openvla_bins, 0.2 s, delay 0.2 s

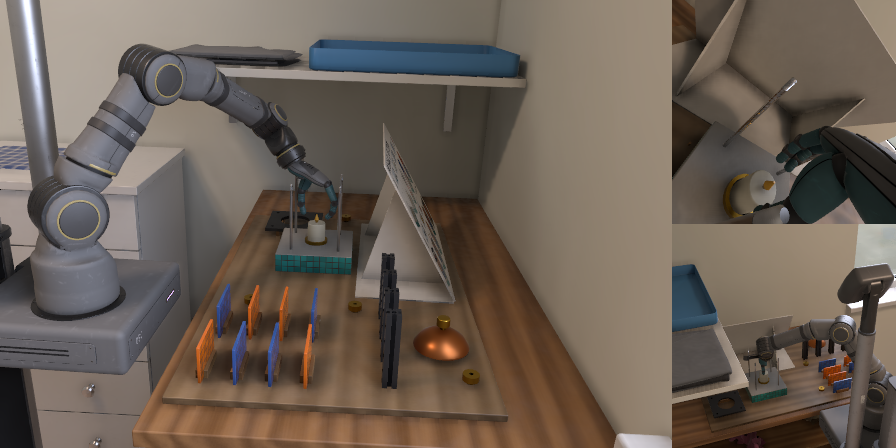R -43 -27 1314, -2 94 33, 93 14 -34, 48, tips 13 9 105, 20 70 105, 5 69 105. Base. Camera 1344, 3 -94 -34

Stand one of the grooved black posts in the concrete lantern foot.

132 96 110 128 127 128 153 128 128 128 128 128 128 128 128 128 128 128 128
